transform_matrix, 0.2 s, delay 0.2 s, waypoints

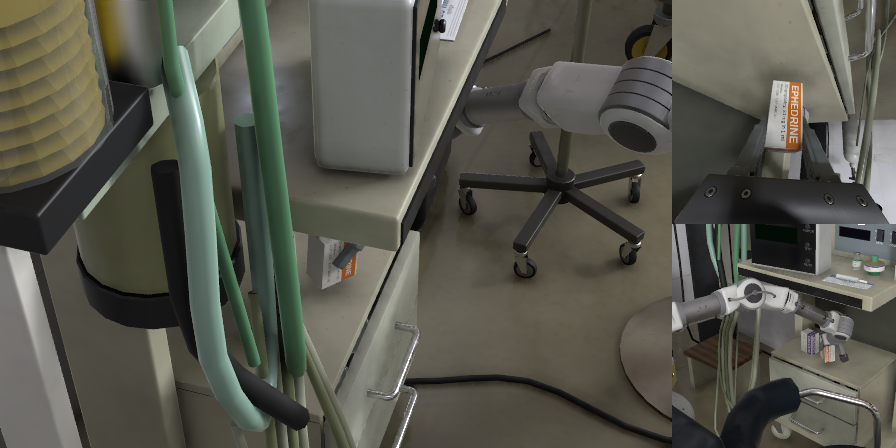R 556 507 73, -14 73 -67, -97 -25 -7, 39. Camera -512 873 1058, 73 -25 -64, -35 -94 -2
matrix: 0.212 -0.967 -0.140 0.556 -0.639 -0.246 0.729 0.507 -0.739 -0.065 -0.670 0.073; gripper: 0.039

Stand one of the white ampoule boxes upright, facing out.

matrix: 0.784 -0.609 -0.121 0.564 -0.351 -0.594 0.724 0.496 -0.513 -0.525 -0.679 0.071; gripper: 0.030
